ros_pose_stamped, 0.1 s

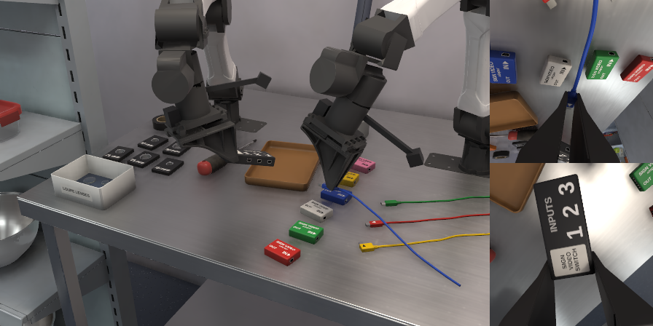R 411 -82 113, -4 17 -98, 59 80 11, 43. L 381 107 80, 18 -41 -90, 97 -8 23, 10. Camera 1171 386 548, -77 -44 -46, -48 87 -3
right_pose: {position: {x: 0.4115, y: -0.0823, z: 0.1130}, orientation: {x: -0.309, y: -0.947, z: -0.075, w: 0.046}}
right_gripper: {position: 0.0433}
left_pose: {position: {x: 0.3811, y: 0.1069, z: 0.0802}, orientation: {x: 0.733, y: 0.641, z: -0.071, w: 0.217}}
left_gripper: {position: 0.0097}

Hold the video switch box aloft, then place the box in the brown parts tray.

right_pose: {position: {x: 0.3727, y: -0.0781, z: 0.1226}, orientation: {x: -0.231, y: -0.972, z: -0.044, w: 0.015}}
right_gripper: {position: 0.0389}
left_pose: {position: {x: 0.3408, y: 0.0820, z: 0.0842}, orientation: {x: 0.758, y: 0.605, z: -0.041, w: 0.240}}
left_gripper: {position: 0.0049}
